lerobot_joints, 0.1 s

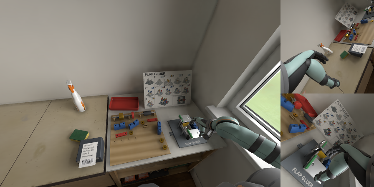R joints -34 62 16 123 55 -57 47, 300 -481 843, -1 -4 -100, 98 -19 0, 68, tips 12 -1 104, 18 80 105, 4 80 105. L joints -14 87 44 122 129 -89 26, 358 379 1119, 0 0 -100, -87 50 0, 64, tips 13 -1 104, 17 -78 106, 3 -77 105. Torso joints 264. Base. Head -22 36. Camera 126 -33 1399, 69 -30 -66, -37 -93 4
{"right_j1.pos": -34.4, "right_j2.pos": 62.0, "right_j3.pos": 16.3, "right_j4.pos": 123.3, "right_j5.pos": 55.2, "right_j6.pos": -56.6, "right_j7.pos": 47.0, "right_grip.pos": 84, "right_thumb_x.pos": 12.3, "right_thumb_y.pos": -0.8, "right_thumb_z.pos": 104.5, "right_index_x.pos": 17.8, "right_index_y.pos": 79.6, "right_index_z.pos": 105.3, "right_middle_x.pos": 3.6, "right_middle_y.pos": 79.5, "right_middle_z.pos": 105.4, "left_j1.pos": -13.7, "left_j2.pos": 87.1, "left_j3.pos": 44.2, "left_j4.pos": 122.4, "left_j5.pos": 128.8, "left_j6.pos": -89.4, "left_j7.pos": 26.0, "left_grip.pos": 79, "left_thumb_x.pos": 12.8, "left_thumb_y.pos": -1.3, "left_thumb_z.pos": 104.5, "left_index_x.pos": 17.4, "left_index_y.pos": -78.1, "left_index_z.pos": 105.6, "left_middle_x.pos": 3.0, "left_middle_y.pos": -77.4, "left_middle_z.pos": 104.9, "t1.pos": 263.6, "forward.pos": 0.0, "left.pos": 0.0, "turn_left.pos": 0.0, "pan.pos": -22.0, "tilt.pos": 35.9}

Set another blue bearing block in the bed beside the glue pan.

{"right_j1.pos": -33.9, "right_j2.pos": 65.6, "right_j3.pos": 15.8, "right_j4.pos": 123.5, "right_j5.pos": 58.9, "right_j6.pos": -54.0, "right_j7.pos": 42.4, "right_grip.pos": 75, "right_thumb_x.pos": 12.2, "right_thumb_y.pos": 4.7, "right_thumb_z.pos": 104.5, "right_index_x.pos": 17.8, "right_index_y.pos": 73.6, "right_index_z.pos": 105.3, "right_middle_x.pos": 3.6, "right_middle_y.pos": 74.0, "right_middle_z.pos": 105.4, "left_j1.pos": -13.7, "left_j2.pos": 87.1, "left_j3.pos": 44.1, "left_j4.pos": 122.4, "left_j5.pos": 128.8, "left_j6.pos": -89.4, "left_j7.pos": 26.0, "left_grip.pos": 79, "left_thumb_x.pos": 12.9, "left_thumb_y.pos": -1.2, "left_thumb_z.pos": 104.5, "left_index_x.pos": 17.3, "left_index_y.pos": -78.1, "left_index_z.pos": 105.6, "left_middle_x.pos": 3.0, "left_middle_y.pos": -77.4, "left_middle_z.pos": 104.8, "t1.pos": 263.7, "forward.pos": 0.0, "left.pos": 0.0, "turn_left.pos": 0.0, "pan.pos": -21.8, "tilt.pos": 36.0}
